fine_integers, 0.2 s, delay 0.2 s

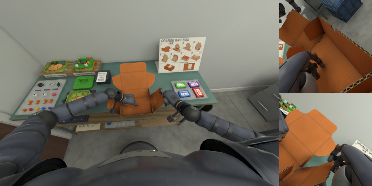R 430 -194 123, 47 18 -87, 81 32 50, 30, tips 16 16 107, 16 78 107, 6 44 75, -10 40 66, -22 39 60. L 456 26 12, 18 -3 -98, 11 99 -1, 42, tips 15 -8 118, 15 -86 120, 6 -44 74, -10 -40 66, -22 -39 59. Base. Head -6 56. Camera 119 -7 670, 56 -6 -83, -10 -99 0
43028,-19384,12292,15680,22961,6116,2994,1556,1607,10683,1596,7824,10741,602,4377,7463,-982,4014,6615,-2160,3933,5951,45580,2618,1229,1649,29562,-238,4227,1520,-775,11842,1519,-8647,11969,612,-4356,7415,-995,-4009,6575,-2154,-3903,5950,0,0,0,-1049,9758

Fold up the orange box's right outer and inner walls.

43246,-12529,14589,15678,22992,6134,3028,1572,1587,10645,1591,7863,10759,604,4379,7474,-986,4024,6576,-2141,3933,5955,45491,2753,442,1664,29629,55,4445,1558,-746,11870,1604,-8958,12076,612,-4358,7465,-997,-4010,6581,-2107,-3899,5983,1,-2,0,-1055,9755
